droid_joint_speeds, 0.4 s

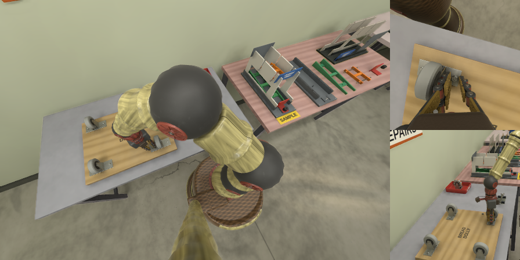R joints -51 5 33 104 -5 41 -149, 339 358 59, 2 -8 -100, -41 91 -8, 21. Torso joints 239. Camera 33 178 799, 41 -13 -91, -29 -96 0

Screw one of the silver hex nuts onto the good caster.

[0.01, 0.02, 0.03, -0.01, -0.01, -0.05, 0.33, 1.00, 0.000]
